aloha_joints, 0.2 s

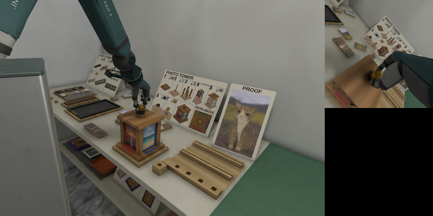R joints 61 23 125 -5 -1, 311 -428 209, -2 1 -100, 50 -87 -2, 16, tips 16 25 124, 15 67 125, 6 45 69. Torso joints 775. Base. Camera -406 -129 535, 80 -45 -39, -47 -88 5
[1.069, 0.406, 2.184, -0.079, -0.022, 0.17, 0.016, 0.025, 0.124, 0.015, 0.067, 0.125, 0.006, 0.045, 0.069, 0.775, 0.000, 0.000, 0.000]

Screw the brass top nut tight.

[1.070, 0.406, 2.184, -0.078, -0.022, 0.20, 0.010, 0.023, 0.124, 0.020, 0.070, 0.125, 0.006, 0.045, 0.069, 0.775, 0.000, 0.000, 0.000]
